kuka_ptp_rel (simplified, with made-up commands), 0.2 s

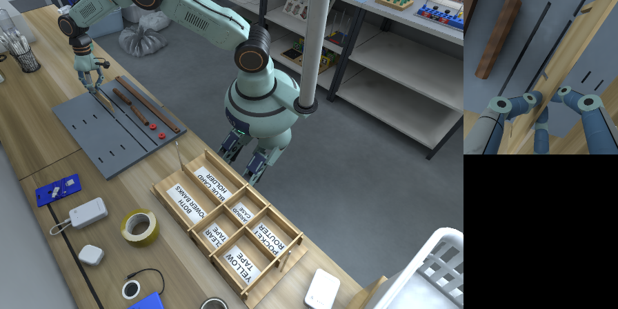R joints 50 46 69 21 60 -64, 416 -453 96, 14 11 -98, 99 6 15, 10, tips 0 -6 146, 14 10 146, -14 9 147. Torso joints 199. Base. Camera 604 620 810, -41 -47 -78, -75 66 0

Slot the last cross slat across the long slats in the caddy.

PTP_REL {A1 -1.62, A2 -5.26, A3 5.49, A4 -0.38, A5 0.60, A6 -3.77}
GRIP(0.0)
